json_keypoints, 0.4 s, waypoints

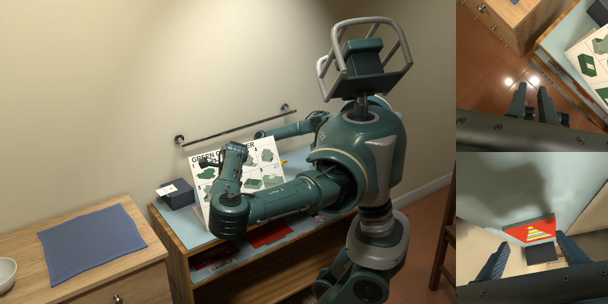R 626 -291 814, 43 61 -67, -82 57 0, 77. L 396 222 1038, 35 -2 -94, 0 -100 2, 20. Base. Camera -173 1117 1765, 45 -77 -46, -88 -47 -7
{"right": {"points": [574.6, -363.9, 894.3, 665.4, -318.2, 814.2, 585.9, -263.0, 814.0]}, "left": {"points": [354.1, 223.8, 1150.2, 395.6, 201.8, 1038.0, 395.8, 241.8, 1037.3]}, "base": [0.0, 0.0, 0.000]}

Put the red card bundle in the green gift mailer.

{"right": {"points": [579.7, -356.5, 865.3, 683.9, -320.0, 785.1, 577.1, -246.3, 784.9]}, "left": {"points": [354.1, 223.9, 1150.2, 395.6, 201.9, 1037.9, 395.8, 241.9, 1037.3]}}
